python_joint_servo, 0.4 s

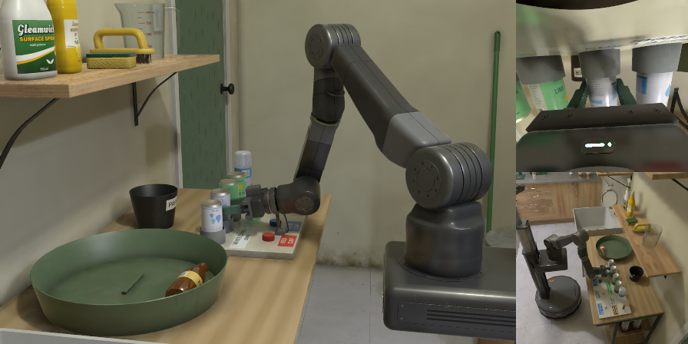R joints 48 64 91 124 65 20, 588 -279 78, 98 4 -18, -4 100 0, 51. Torso joints 458. Base. Camera 189 1131 538, 20 -95 -24, -98 -21 -1
arm.servo_j([0.834, 1.122, 1.597, 2.161, 1.134, 0.354])
arm.gripper.move(0.051)
torso.move(0.458)
base.move(0.000, 0.000, 0.000)

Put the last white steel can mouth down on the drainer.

arm.servo_j([0.833, 1.131, 1.592, 2.162, 1.131, 0.356])
arm.gripper.move(0.047)
